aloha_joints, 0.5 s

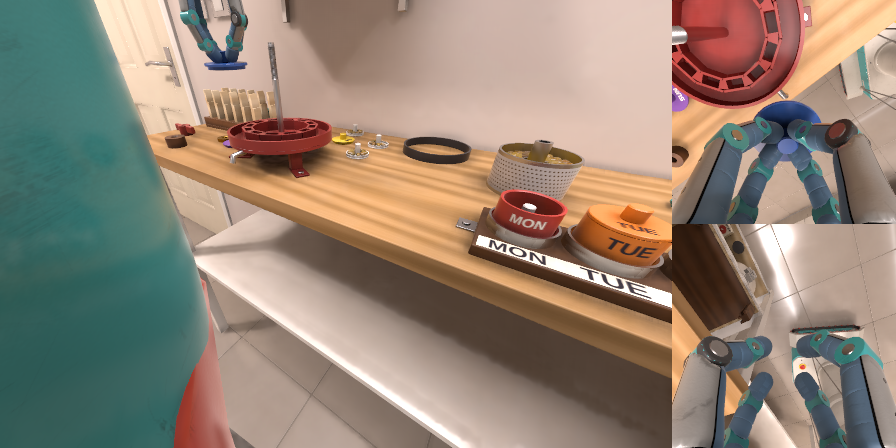R joints 47 129 -74 110 116 -62 -141, 241 -619 103, 1 1 -100, -65 76 0, 30, tips 0 -22 123, 22 0 123, 0 21 123, -22 0 123. L joints 54 133 -56 128 -62 76 -52, 247 498 183, 0 1 -100, 42 -91 -1, 10, tips 0 13 123, 10 0 122, 0 -10 123, -13 0 123. Torso joints 423. Base. Head 54 34. Camera 129 71 174, 49 66 -56, 80 -59 0
[0.946, 2.315, -0.972, 2.232, -1.077, 1.330, -0.908, 0.08, 0.000, 0.013, 0.123, 0.010, 0.000, 0.122, 0.000, -0.010, 0.123, -0.013, 0.000, 0.123, 0.824, 2.246, -1.292, 1.913, 2.031, -1.076, -2.461, 0.23, 0.000, -0.022, 0.123, 0.022, 0.000, 0.123, 0.000, 0.021, 0.123, -0.022, 0.000, 0.123, 0.423, 0.000, 0.000, 0.000, 0.935, 0.600]

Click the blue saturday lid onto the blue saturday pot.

[1.001, 1.853, -0.631, 2.279, -1.135, 1.619, -0.648, 0.00, -0.001, -0.003, 0.114, -0.009, 0.002, 0.110, -0.003, 0.011, 0.110, 0.013, 0.001, 0.107, 0.824, 2.246, -1.292, 1.912, 2.032, -1.077, -2.461, 0.24, 0.000, -0.022, 0.123, 0.023, 0.000, 0.123, 0.000, 0.021, 0.123, -0.022, 0.000, 0.123, 0.423, 0.000, 0.000, 0.000, 0.935, 0.600]
